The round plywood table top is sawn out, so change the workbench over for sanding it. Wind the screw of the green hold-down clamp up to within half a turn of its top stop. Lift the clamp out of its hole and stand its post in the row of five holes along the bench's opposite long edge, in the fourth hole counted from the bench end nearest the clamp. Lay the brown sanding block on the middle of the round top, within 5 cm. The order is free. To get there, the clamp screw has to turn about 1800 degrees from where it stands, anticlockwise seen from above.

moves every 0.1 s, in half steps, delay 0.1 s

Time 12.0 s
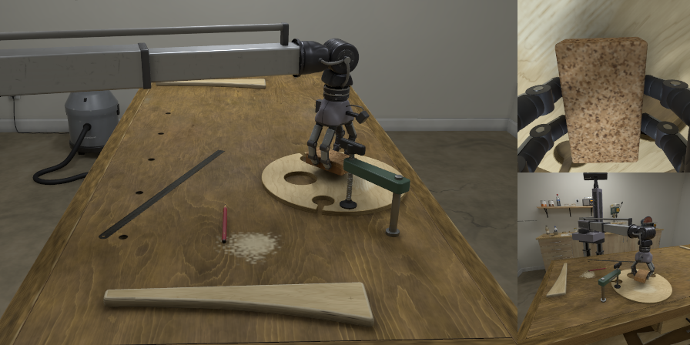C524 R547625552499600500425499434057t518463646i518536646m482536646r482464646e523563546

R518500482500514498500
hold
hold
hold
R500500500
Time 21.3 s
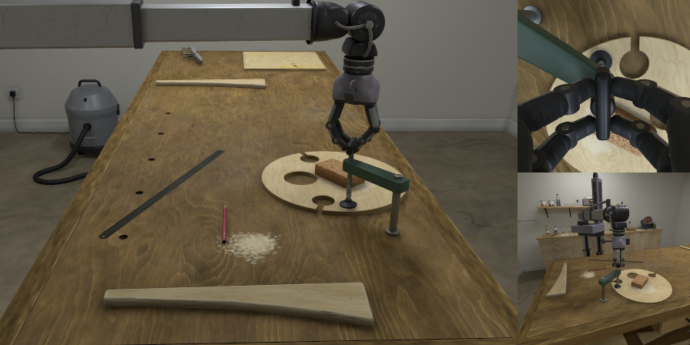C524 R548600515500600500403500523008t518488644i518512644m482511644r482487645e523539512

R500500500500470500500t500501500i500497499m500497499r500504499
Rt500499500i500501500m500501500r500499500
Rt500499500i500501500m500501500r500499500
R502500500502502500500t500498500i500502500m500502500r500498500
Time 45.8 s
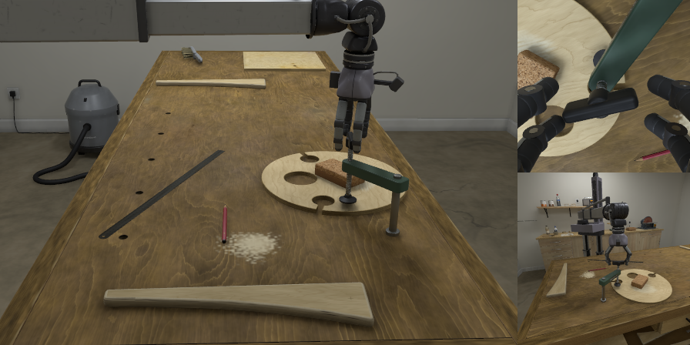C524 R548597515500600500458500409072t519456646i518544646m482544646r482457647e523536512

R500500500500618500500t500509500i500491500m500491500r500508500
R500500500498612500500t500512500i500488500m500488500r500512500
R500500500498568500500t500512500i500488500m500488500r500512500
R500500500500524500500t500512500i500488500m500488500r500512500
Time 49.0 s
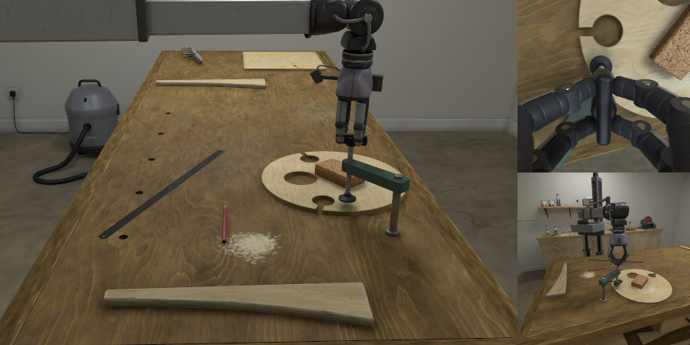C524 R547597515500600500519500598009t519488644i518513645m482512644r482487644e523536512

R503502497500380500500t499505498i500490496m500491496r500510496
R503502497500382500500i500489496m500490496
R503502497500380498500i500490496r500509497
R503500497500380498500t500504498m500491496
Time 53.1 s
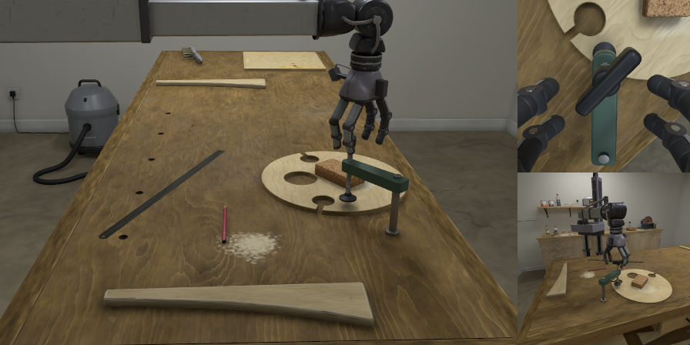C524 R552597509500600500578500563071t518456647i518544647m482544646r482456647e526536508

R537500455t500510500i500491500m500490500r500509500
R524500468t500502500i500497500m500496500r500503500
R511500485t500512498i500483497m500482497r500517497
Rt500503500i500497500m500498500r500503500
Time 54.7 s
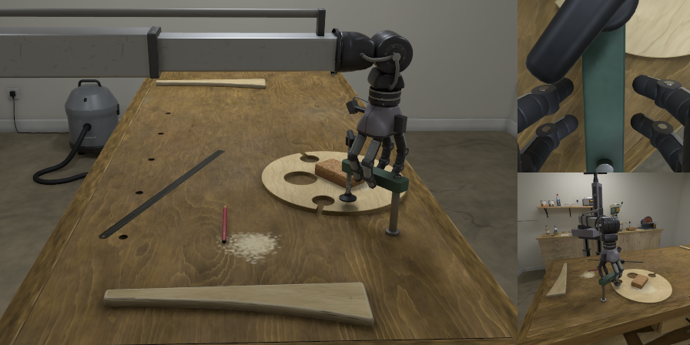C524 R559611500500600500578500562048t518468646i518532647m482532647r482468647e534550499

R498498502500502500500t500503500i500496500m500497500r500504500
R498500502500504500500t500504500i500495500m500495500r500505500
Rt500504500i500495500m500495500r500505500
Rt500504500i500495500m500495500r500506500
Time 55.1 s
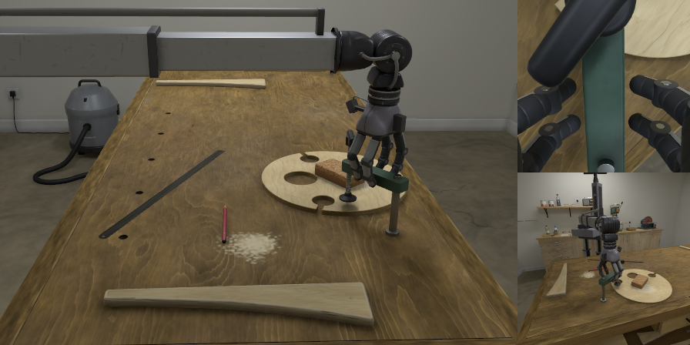C524 R559611501500600500579500561041t518471646i518528647m482529647r482472647e534549499

Rt500504500i500495500m500495500r500505500
Rt500504500i500495500m500495500r500506500
Rt500504500i500495500m500495500r500506500
Rt500504501i500494500m500501500r500501500
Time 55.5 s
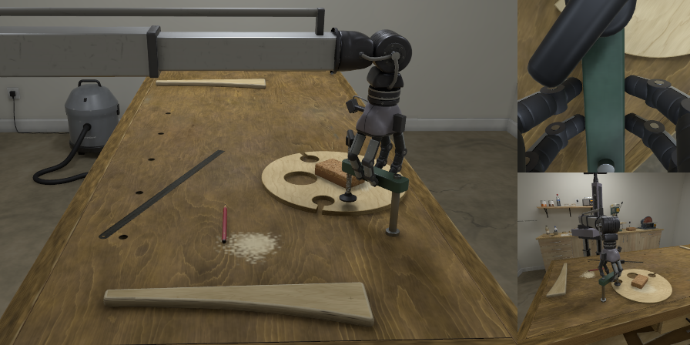C524 R559611501500600500579500561032t518476646i518523647m482524647r482477647e534550499

Rt500504501i500500499m500501500
Rt500501500i500497499m500497499r500504499
Rt500512495i500480492m500479493r500521492
Rt500523489i500463482m500463483r500537482
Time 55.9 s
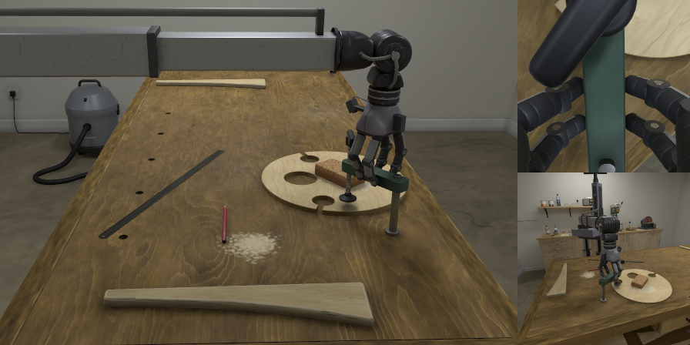C524 R559611501500600500579500561027t518479647i518522647m482523647r482478647e534550499

Rt500531483i500454472m500455473r500545472
Rt500530484i500456473m500456474
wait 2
R500494500
R500484500e500484500
R498468500e500470500
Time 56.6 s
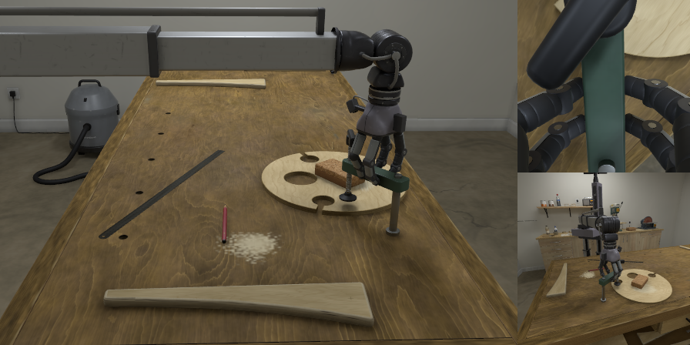C524 R559611501500600500579500561025t518480646i518521646m482522646r482480646e534549499

R498452500e500460500
R498438500e500456500
R500438500e500456500
R500438500e500458500
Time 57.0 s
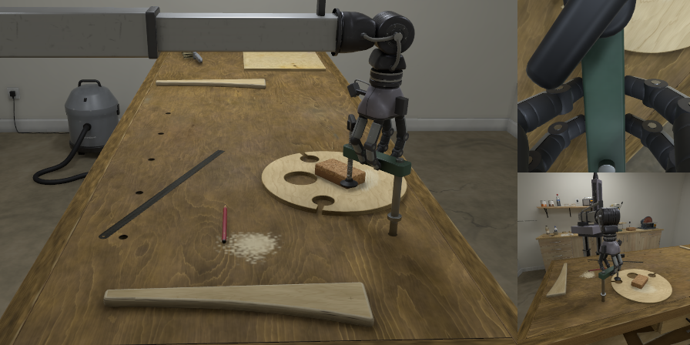C524 R559601501500600500579500561025t518480646i518521646m482522646r482480646e534541500

R498438500e500456500
R498440500e500456500
R498448500e500456500
R500464500e502468500
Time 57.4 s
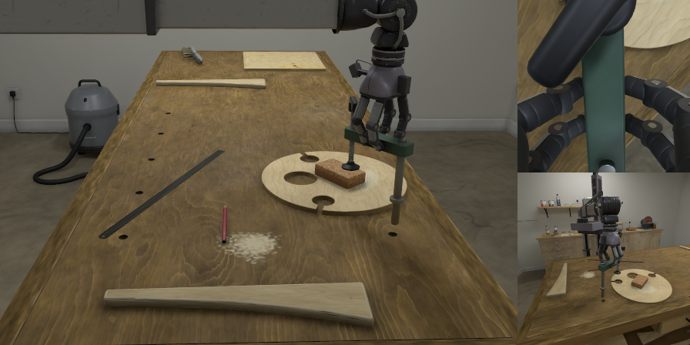C524 R559592501500600500579500561025t518480646i518521646m482522646r482480646e534531500

Re502488500
hold
hold
R498498500
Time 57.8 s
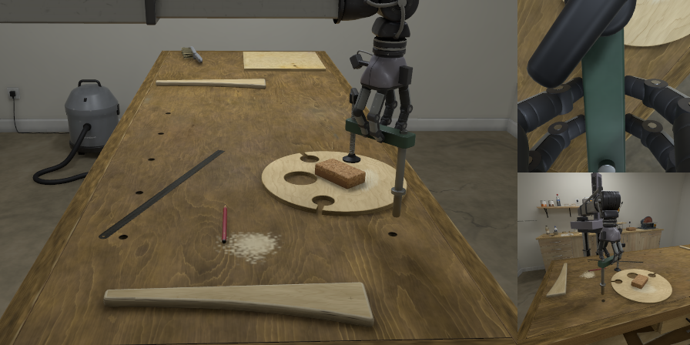C524 R559588501500600500579500561025t518480646i518521646m482522646r482480646e534527500

hold
R492498508
R476500522
R458498542
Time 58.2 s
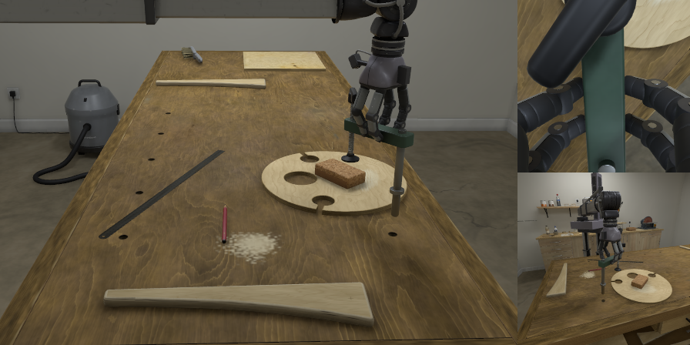C524 R558588502500600500579500561025t518480646i518521646m482522646r482480646e533527500

R440498563
R425498576502500502500r500544474
R420498581
R416498584
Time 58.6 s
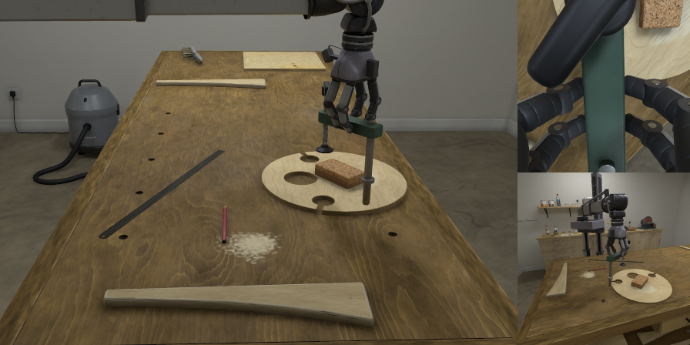C524 R544588516500600501579500561025t518480646i518521646m482522646r482480646e521527511

R420498583
R418500584
R420500583
R417498586502500502500
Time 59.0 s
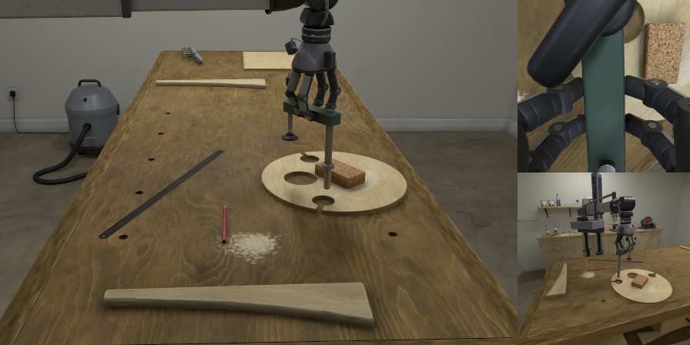C524 R526588534500600501579500561025t518480646i518521646m482522646r482480646e504527527

R418498584
R416498584
R420500581
R420500583
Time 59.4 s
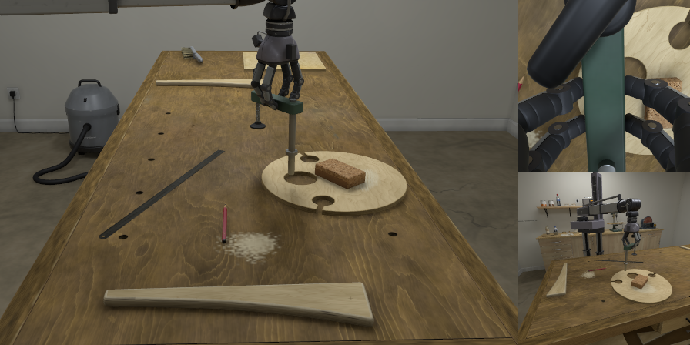C524 R508588553499600501579500561025t518480646i518521646m482522646r482480646e486527543

R420498583502500502500
R418498584
R418498584
R417500586
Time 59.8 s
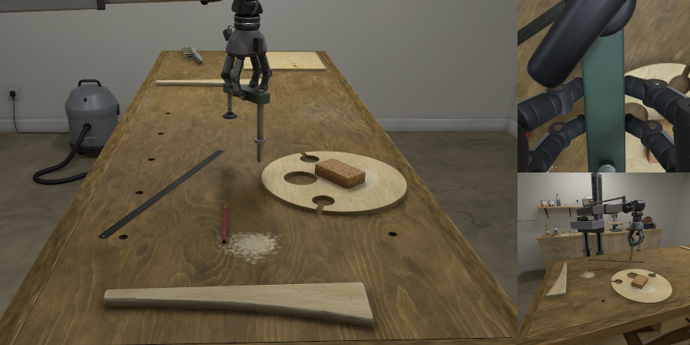C524 R490588571499600502579500561025t518480646i518521646m482522646r482480646e470527558

R418500584
R422500581502500502500
R422500583
R420500583
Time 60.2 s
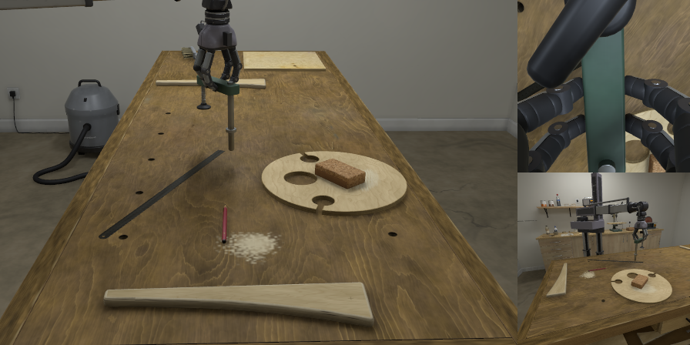C524 R472588590499600502579500561025t518480646i518521646m482522646r482480646e453527574

R417498586
R418498582500500502500
R418498584
R419498586502500502500
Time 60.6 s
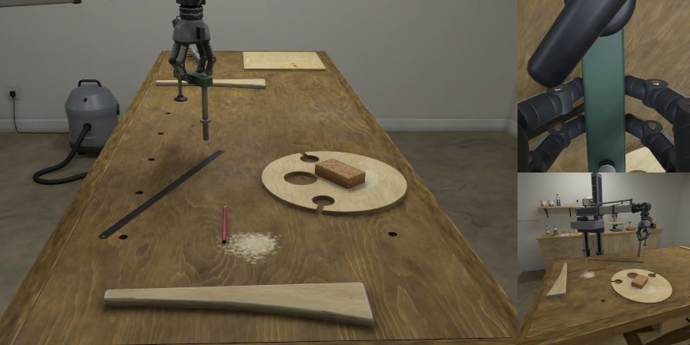C524 R454588608498600502580500561024t518480646i518521646m482522646r482480646e437527590

R418500584
R418500584502500502500
R420500581
R422498581
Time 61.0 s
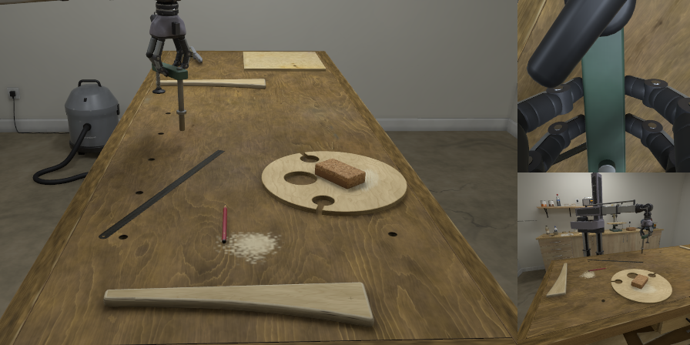C524 R436588627498600503580500561024t518480646i518521646m482522646r482480646e421527606

R430498571
R443498558502500502500
R457500545
R474500528
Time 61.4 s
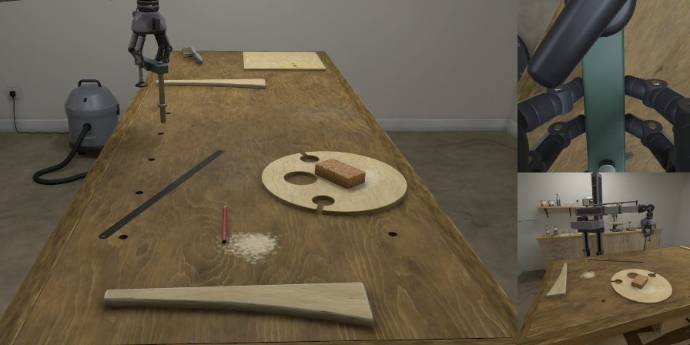C524 R422588642497600504579500561024t518480646i518521646m482522646r482480646e408527619

R488500511
hold
hold
R500500500
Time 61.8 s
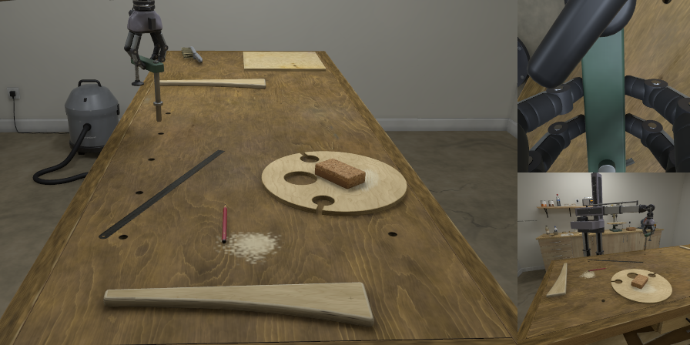C524 R419588644497600504580500561024t518480646i518521646m482522646r482480646e405527622

hold
R501500504
hold
R500500502
hold
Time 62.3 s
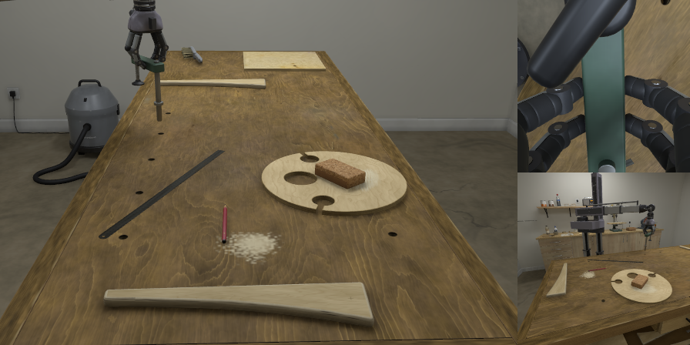C524 R419588645497600504579500561024t518480646i518521646m482522646r482480646e405527623

hold
R500504498e500508500
R500516498e500520500
R500532500e500532502
R500544500e500540502
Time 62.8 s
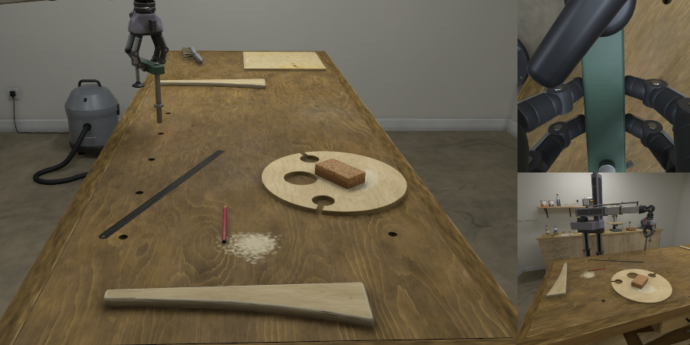C524 R419591645497600504579500561024t518480646i518521646m482522646r482480646e405528623

R500546500e500544502
R500540498t500530484i500456474r500543475e500544500
R500524498e500528500
Re500510502
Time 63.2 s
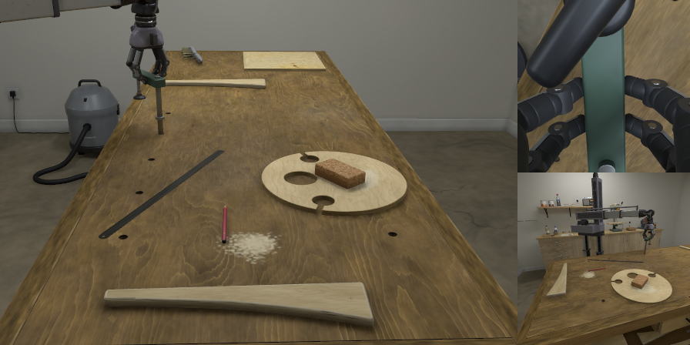C524 R419600645497600504579500561024t518480646i518521646m482522646r482480646e405539623

hold
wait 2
R498500500
R498510500e500514502
R500526500e500530502
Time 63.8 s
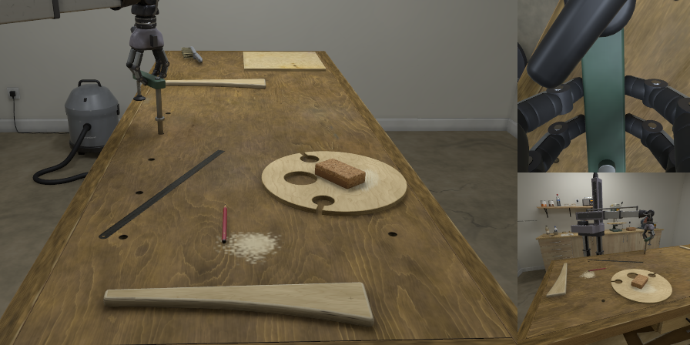C524 R419600645497600504579500561024t518480646i518521646m482522646r482480646e405538623

R500540500e500540502
R500544500e500544502
R500538498e502542500
R500524498e502528500
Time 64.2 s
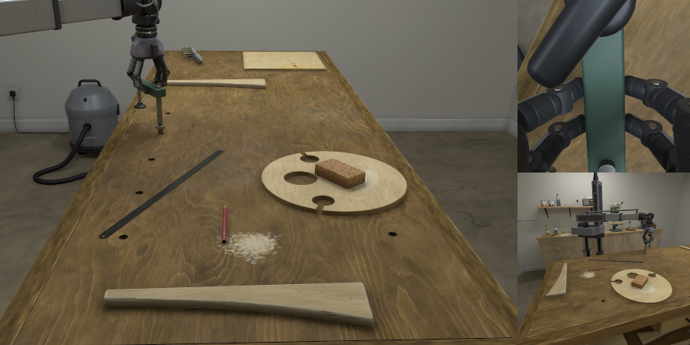C524 R419609645497600504579500561024t518480646i518521646m482522646r482480646e405548623

Re500512502
hold
hold
hold
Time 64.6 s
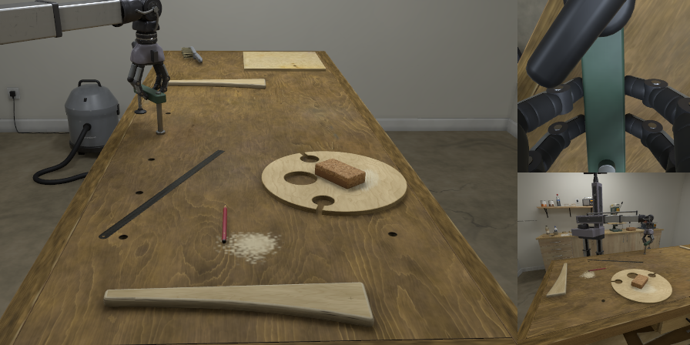C524 R419611645497600504579500561024t518480646i518521646m482522646r482480646e405549623

hold
R500502500t500518492i500473488m500473489r500526489
Rt500502500i500497500m500497500r500503500
Rt500499500i500501500m500501500r500499500
Rt500499500i500501500m500501500r500499500
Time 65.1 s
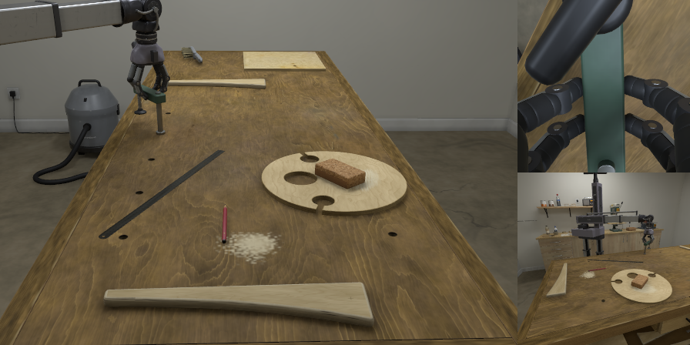C524 R419611645497600504579500561027t518479646i518522647m482523646r482478647e405549623

Rt500499500i500501500m500501500r500499500
Rt500498500i500502500m500502500r500499500
Rt500492500i500508500m500508500r500492500
Rt500490500i500512500m500511500r500489500
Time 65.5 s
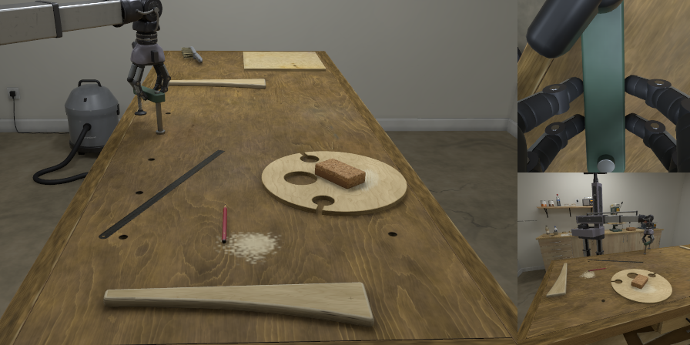C524 R419611645497600504579500561032t518476646i518524647m482525647r482476647e405549623

Ri500508500m500507500r500491500
R500498500r500496500
R500488500e500488502
R500472500e500472502
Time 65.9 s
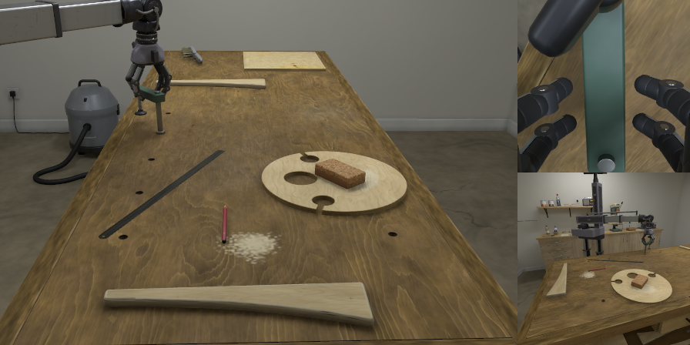C524 R419610645497600504579500561050t518467646i518533647m482533647r482467647e405549623

R500456500e500460500
R500444500e500456500
R500442500e500456500
R500444500e500458500
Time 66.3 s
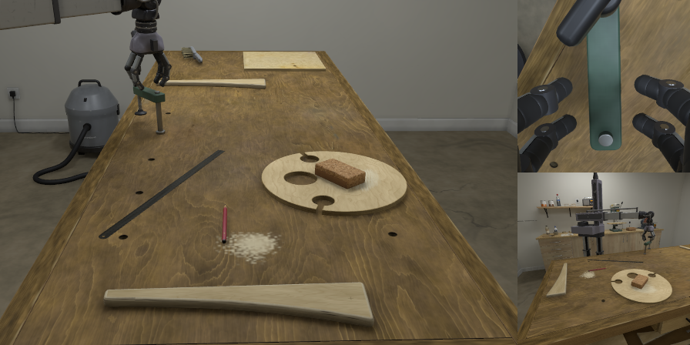C524 R419602645497600504579500561050t518467646i518533647m482533647r482467647e405541623

R500444500e500456500
R500448500e498456502
R500462500e498462502
hold
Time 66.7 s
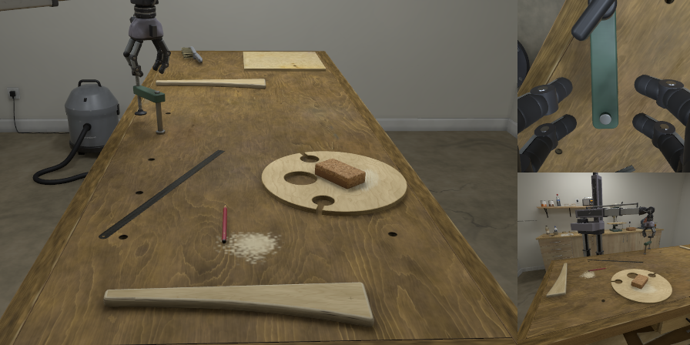C524 R419591645497600504579500561050t518467646i518533647m482533647r482467647e405530623

hold
hold
hold
hold
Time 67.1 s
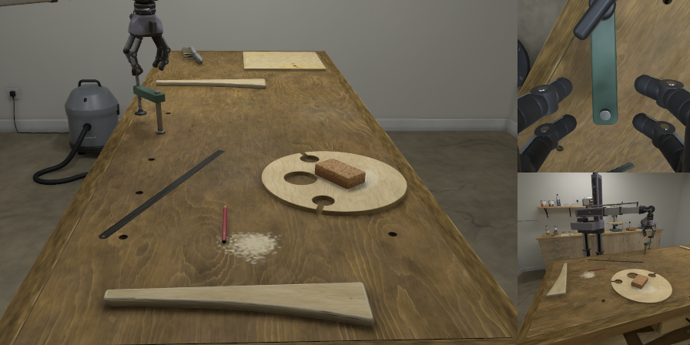C524 R419591645497600504579500561050t518467646i518533647m482533647r482467647e405529623

R489500480498500500500t500496500i500504500m500503500r500496500
R476500456498500498500t500490500i500509500m500509500r500490500
R462500431497500497500t500485500i500514500m500514500r500485500
R453500416497500497500t500486500i500514500m500514500r500486500
R452500414498500498500m500510500
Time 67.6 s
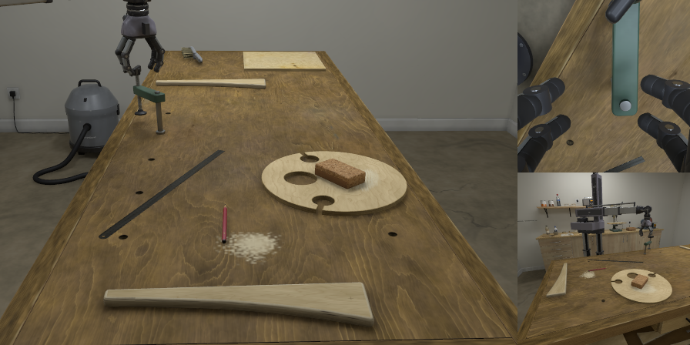C524 R415591636498600503579500561066t518458647i518541647m482541647r482459647e400529615

R457500419496500499500
R468500438
R476500456498500498500
R487500476
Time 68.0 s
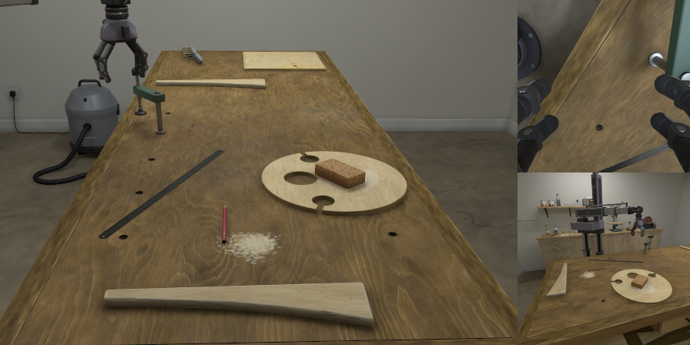C524 R406591619499600501579500561084t518450646i518550647m482550647r482450647e390529600

hold
hold
hold
hold
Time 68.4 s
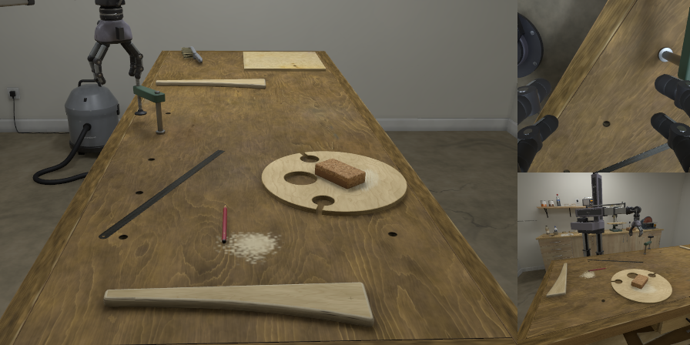C524 R404591616500600500579500561084t518450646i518550647m482550647r482450647e388529597

R500500500
hold
hold
hold
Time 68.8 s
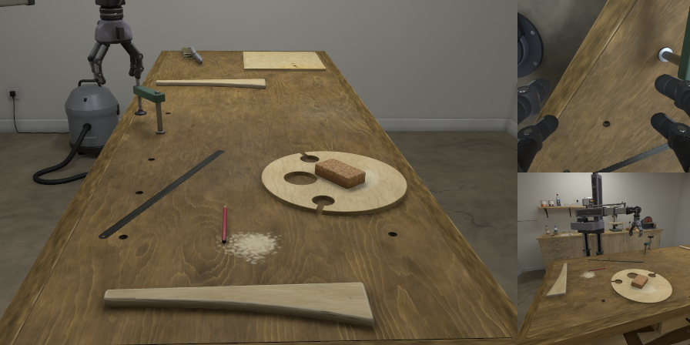C524 R404591616500600500579500561084t518450646i518550647m482550647r482450647e388529597

hold
hold
hold
hold
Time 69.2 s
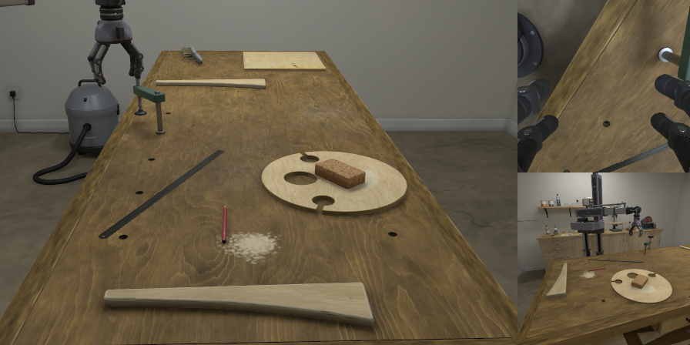C524 R404591616500600500579500561084t518450646i518550647m482550647r482450647e388529597

done
